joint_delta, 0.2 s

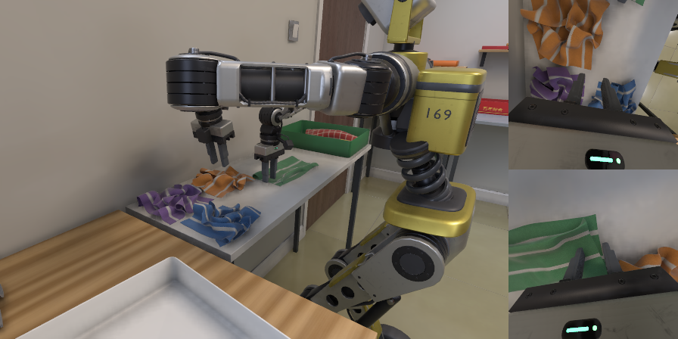R joints 81 15 -103 93 -100 75 -99, 403 -8 14, 0 0 -100, 1 100 0, 34. L joints 95 56 -102 106 -80 71 -40, 433 200 124, 1 -24 -97, -100 -3 0, 31. Torso joints 338. Base. Camera -150 805 413, 57 -75 -35, -79 -61 1

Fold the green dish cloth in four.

R496499497495497496498500 L500499500498500500499500 B500500500
